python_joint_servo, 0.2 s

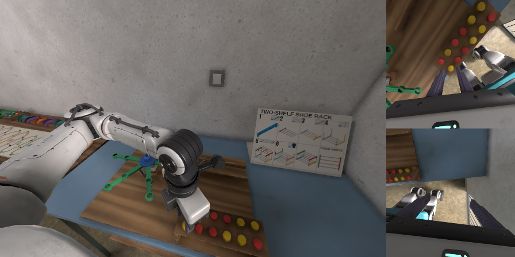R joints 124 73 -88 122 -61 114 -125, 310 -320 320, 0 0 -100, 0 -100 0, 128. L joints 86 41 -83 137 91 -95 65, 285 131 141, 0 0 -100, -51 -86 0, 36. Torso joints 363. Base. Camera 150 39 552, 75 37 -55, 44 -90 0
right.servo_j([2.171, 1.276, -1.532, 2.125, -1.070, 1.982, -2.182])
right.gripper.move(0.128)
left.servo_j([1.495, 0.717, -1.447, 2.392, 1.589, -1.664, 1.137])
left.gripper.move(0.036)
torso.move(0.363)
base.move(0.000, 0.000, 0.000)

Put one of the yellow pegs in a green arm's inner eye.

left.servo_j([1.486, 0.719, -1.454, 2.393, 1.575, -1.658, 1.134])
